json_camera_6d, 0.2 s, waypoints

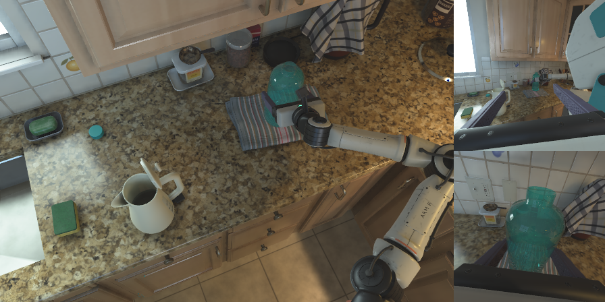R 166 -177 1172, -22 -50 84, 97 -22 12, 98. L -2 401 603, 10 -84 53, 98 -1 -20, 128. Camera 1149, 1 -44 -90
{"right": {"position": [0.166, -0.177, 1.172], "rotation": [-0.117, -0.836, -0.535, 0.968, -0.215, 0.125], "gripper": 0.098}, "left": {"position": [-0.002, 0.401, 0.603], "rotation": [-0.175, -0.536, -0.826, 0.979, -0.008, -0.202], "gripper": 0.128}}

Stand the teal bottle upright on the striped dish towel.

{"right": {"position": [0.181, -0.182, 1.222], "rotation": [-0.114, -0.822, -0.558, 0.971, -0.212, 0.114], "gripper": 0.092}, "left": {"position": [-0.002, 0.401, 0.603], "rotation": [-0.175, -0.536, -0.826, 0.979, -0.008, -0.202], "gripper": 0.128}}
